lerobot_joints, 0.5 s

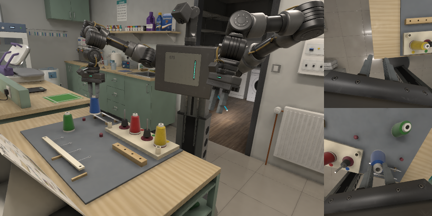R joints 127 51 -123 123 -75 16 -41, 440 -356 194, 1 0 -100, 32 -95 1, 25. L joints 136 48 -122 123 -69 19 -46, 472 310 266, 19 -10 -98, -48 -88 0, 30. Torso joints 777. Base. Camera 1160 506 476, -82 -49 -30, -53 85 4
{"right_j1.pos": 126.8, "right_j2.pos": 50.6, "right_j3.pos": -123.2, "right_j4.pos": 122.8, "right_j5.pos": -75.0, "right_j6.pos": 16.5, "right_j7.pos": -40.9, "right_grip.pos": 23, "left_j1.pos": 136.0, "left_j2.pos": 48.4, "left_j3.pos": -121.7, "left_j4.pos": 123.1, "left_j5.pos": -68.5, "left_j6.pos": 18.5, "left_j7.pos": -45.7, "left_grip.pos": 27, "t1.pos": 777.3, "forward.pos": 0.0, "left.pos": 0.0, "turn_left.pos": 0.0}

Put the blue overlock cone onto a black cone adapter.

{"right_j1.pos": 131.4, "right_j2.pos": 38.5, "right_j3.pos": -114.4, "right_j4.pos": 133.5, "right_j5.pos": -70.1, "right_j6.pos": 24.7, "right_j7.pos": -16.2, "right_grip.pos": 0, "left_j1.pos": 136.0, "left_j2.pos": 48.4, "left_j3.pos": -121.7, "left_j4.pos": 123.1, "left_j5.pos": -68.5, "left_j6.pos": 18.5, "left_j7.pos": -45.7, "left_grip.pos": 27, "t1.pos": 777.3, "forward.pos": 0.2, "left.pos": 0.0, "turn_left.pos": 0.0}
